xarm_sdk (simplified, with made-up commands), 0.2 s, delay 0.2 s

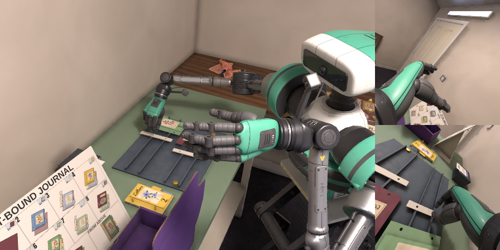R 417 -576 66, 1 0 -100, 70 71 1, 2, tips 15 35 124, 16 59 125, 6 43 74, -10 40 66, -21 39 60. L 500 179 610, 73 -67 -11, -68 -70 -22, 96, tips 15 12 123, 21 -106 124, 4 -106 125, -13 -107 122, -28 -104 102. Base. Camera 708 705 979, -27 -79 -56, -96 28 6
right.set_servo_cartesian([417.4, -576.2, 65.8, 179.3, 0.5, 135.6])
right.set_gripper_position(16)
right.move_thumb(15.0, 34.5, 124.3)
right.move_index(15.7, 59.2, 125.2)
right.move_middle(6.3, 43.4, 74.4)
right.move_ring(-9.9, 40.0, 66.1)
right.move_little(-21.4, 39.2, 59.6)
left.set_servo_cartesian([499.6, 178.8, 609.6, -115.6, -75.6, -107.8])
left.set_gripper_position(850)
left.move_thumb(15.1, 12.0, 123.1)
left.move_index(21.1, -105.6, 124.2)
left.move_middle(4.0, -106.2, 125.3)
left.move_ring(-12.6, -106.9, 121.5)
left.move_little(-28.1, -104.4, 102.2)
base.move(0.0, 0.0, 0.0)

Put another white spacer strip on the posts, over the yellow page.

right.set_servo_cartesian([416.8, -575.8, 45.7, 179.8, 0.5, 135.1])
right.set_gripper_position(18)
right.move_thumb(15.1, 34.9, 124.1)
right.move_index(15.8, 58.9, 124.9)
right.move_middle(6.2, 43.4, 74.3)
right.move_ring(-10.1, 40.0, 66.1)
right.move_little(-21.1, 39.1, 59.1)
left.set_servo_cartesian([499.7, 178.9, 609.7, -115.5, -75.6, -107.8])
